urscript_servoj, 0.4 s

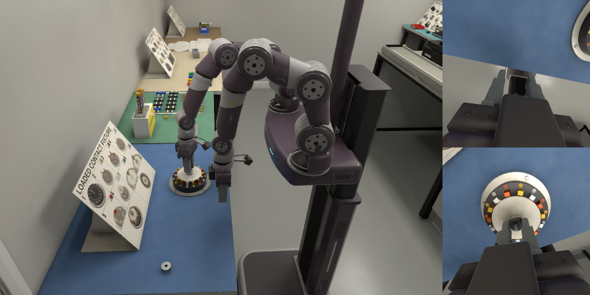R joints -17 39 32 83 1 26 35, 452 -69 83, -1 0 -100, -32 -95 0, 23. L joints -10 11 46 112 0 10 12, 327 140 121, 1 0 -100, 2 -100 0, 41. Torso joints 831. Base. Camera 374 963 877, -4 -83 -56, -100 5 0
servoj([-0.2957, 0.6783, 0.5650, 1.4499, 0.0103, 0.4526, 0.6166]) # right
rq_move(193) # right
servoj([-0.1832, 0.1991, 0.8097, 1.9477, 0.0026, 0.1762, 0.2019]) # left
rq_move(145) # left
set_torso([0.831])
set_base([0.000, 0.000, 0.0000])

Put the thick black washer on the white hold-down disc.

servoj([-0.2955, 0.6914, 0.5675, 1.4425, 0.0105, 0.4440, 0.6161]) # right
rq_move(254) # right
set_base([0.000, 0.000, 0.0001])
